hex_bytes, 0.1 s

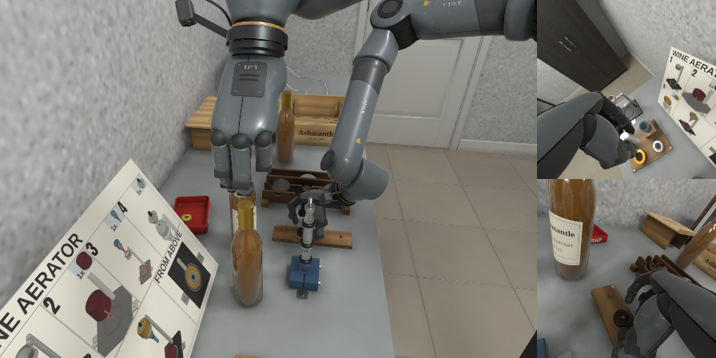R 89 594 694, -23 97 -13, -50 0 87, 24, tips 17 19 108, 26 74 109, 6 44 75, -13 40 66. L -33 241 382, 2 98 17, 12 -17 98, 11, tips 16 -32 123, 25 -60 125, 6 -60 124, -14 -43 56. Camera 616, 0 54 84, 100 -1 0

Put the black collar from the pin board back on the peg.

7FA801816800800800BFE800800800800800800800800800800800800800800800800800800FFF800800800800800800800800800800800800
